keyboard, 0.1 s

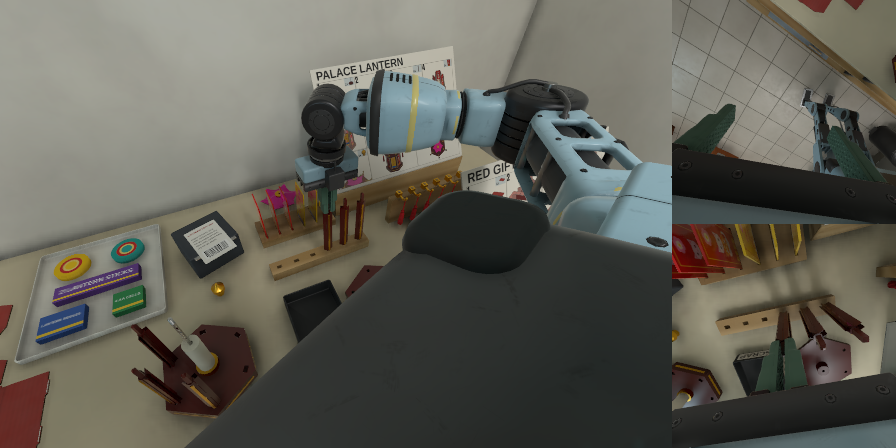R -18 445 478, -1 100 -1, 90 1 44, 5. L -435 248 -215, -1 100 0, 71 0 71, 110. Base. Head -45 46. Camera 1395, 0 72 69, 100 0 0

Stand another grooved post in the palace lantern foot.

R> r8 x5
